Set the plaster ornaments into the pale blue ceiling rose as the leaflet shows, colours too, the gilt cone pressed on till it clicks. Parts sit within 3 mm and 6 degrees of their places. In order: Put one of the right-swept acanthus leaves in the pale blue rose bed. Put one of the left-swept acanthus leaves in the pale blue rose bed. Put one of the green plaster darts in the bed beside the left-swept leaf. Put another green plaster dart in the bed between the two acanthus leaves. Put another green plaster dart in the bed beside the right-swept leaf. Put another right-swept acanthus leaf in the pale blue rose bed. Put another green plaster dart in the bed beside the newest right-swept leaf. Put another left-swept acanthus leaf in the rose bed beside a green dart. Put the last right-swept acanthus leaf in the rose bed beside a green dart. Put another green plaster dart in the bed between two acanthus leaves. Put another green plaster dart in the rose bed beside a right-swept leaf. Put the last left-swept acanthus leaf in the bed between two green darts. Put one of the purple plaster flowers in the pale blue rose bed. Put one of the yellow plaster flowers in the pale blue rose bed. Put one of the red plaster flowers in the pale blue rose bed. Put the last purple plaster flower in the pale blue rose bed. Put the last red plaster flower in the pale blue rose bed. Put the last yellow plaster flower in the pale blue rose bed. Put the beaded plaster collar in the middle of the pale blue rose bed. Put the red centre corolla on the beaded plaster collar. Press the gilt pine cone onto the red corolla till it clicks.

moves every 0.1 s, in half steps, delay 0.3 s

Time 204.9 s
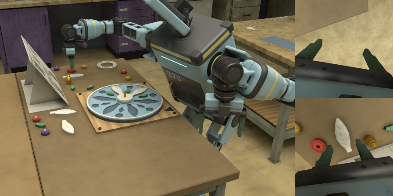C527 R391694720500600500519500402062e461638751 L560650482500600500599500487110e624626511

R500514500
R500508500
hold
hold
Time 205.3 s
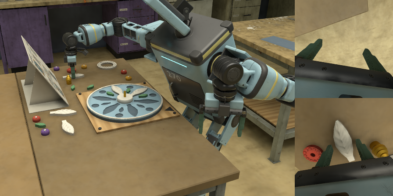C527 R391705720500600500520500402062e461639751 L560650482500600500599500487110e624626511

R500500500500500500480
hold
hold
hold
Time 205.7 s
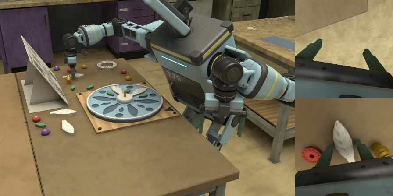C527 R391706720500600500520500402062e461639751 L560650482500600500599500487110e624626511

R500500500500500500495
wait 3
R500468500
R502436499
R503416497500494500500
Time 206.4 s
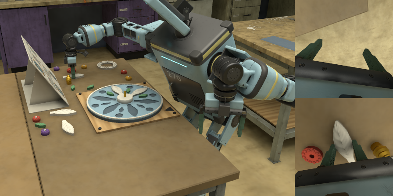C527 R391706720500600500520500402044e461639751 L560650482500600500599500487110e624626511

R507412491500484500500
R526428470500464500500
R546448448500444500500
R557468433500432500500e504504505
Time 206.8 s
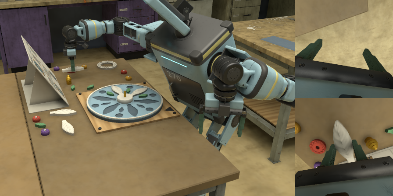C527 R392692720500600500523500403044e462638752 L560650482500600500599500487110e624626511

R560482428500428500500e501508502
R558492429499426498500
R557498432499424498500
R554500437499426498500
